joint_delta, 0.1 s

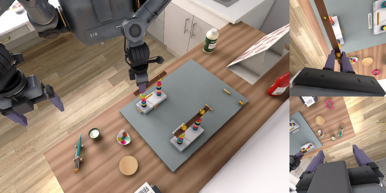R joints 148 -6 142 69 84 67 -127, 530 -313 432, 0 0 -100, 0 -100 0, 94. L joints 131 12 -118 109 -59 32 83, 422 28 205, 0 -1 -100, 97 -22 0, 21. Torso joints 649. Base. Camera 892 -130 894, -51 18 -84, 42 91 -6

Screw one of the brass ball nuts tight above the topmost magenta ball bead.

R500501501499500501501500 L530488466509546511242479
